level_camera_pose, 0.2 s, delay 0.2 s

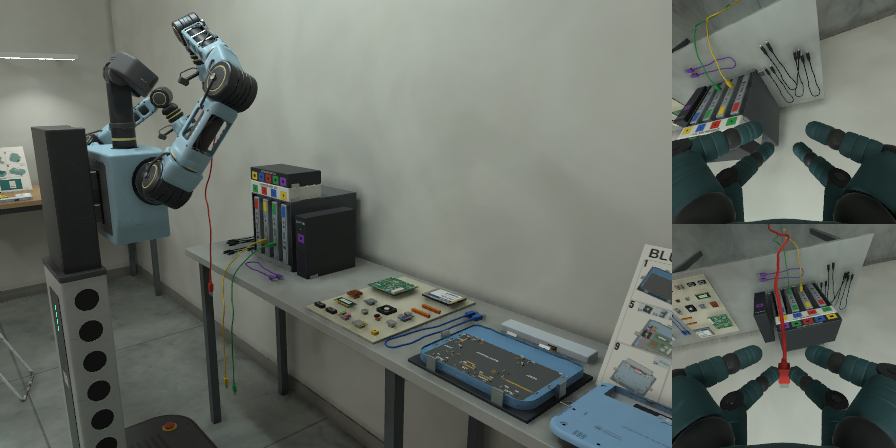R -309 22 1524, 33 88 35, -51 -15 85, 37, tips 19 -27 111, 19 26 111, -19 12 130, -19 -12 130. L -488 188 1885, 50 85 17, -32 0 95, 37, tips 19 26 111, 19 -26 111, -19 -19 131, -19 18 131. Base. Camera 1324, 0 24 97, 100 1 0
R423505631533588535449485585037t500500500i500500500m500500500r500500500 L378547721550585517468500595037t500500500i500500500m500500500r500500500 B500500500

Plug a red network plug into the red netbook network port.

R412536643528592528444492582037m500480490r500520490
